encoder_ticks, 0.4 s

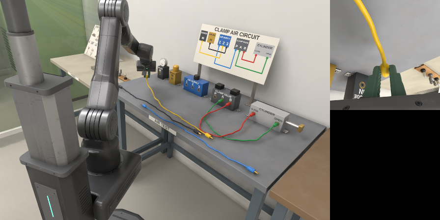R joints -12 41 77 11 28 -17, 717 97 81, 53 21 -82, -36 93 0, 14. Torso joints 400. Base. Camera -554 -466 603, 83 28 -48, 34 -94 4
1909,2515,2920,2170,2368,1853,14,400,0,0,2048

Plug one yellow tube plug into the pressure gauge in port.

1861,2558,2906,1849,2342,2345,0,400,0,0,2048
